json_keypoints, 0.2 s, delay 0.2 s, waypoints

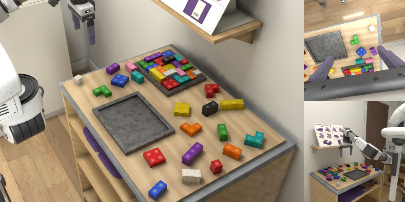R 555 273 298, 0 0 -100, 0 100 0, 110. Base. Camera 149 -792 953, 41 64 -65, 84 -54 0
{"arm": {"points": [554.9, 273.0, 418.1, 555.0, 208.0, 298.1, 554.9, 338.0, 298.1]}, "base": [0.0, 0.0, 0.000]}

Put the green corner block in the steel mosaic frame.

{"arm": {"points": [558.4, 273.2, 384.7, 558.5, 228.2, 264.7, 558.5, 318.2, 264.7]}, "base": [0.1, 0.1, -0.001]}
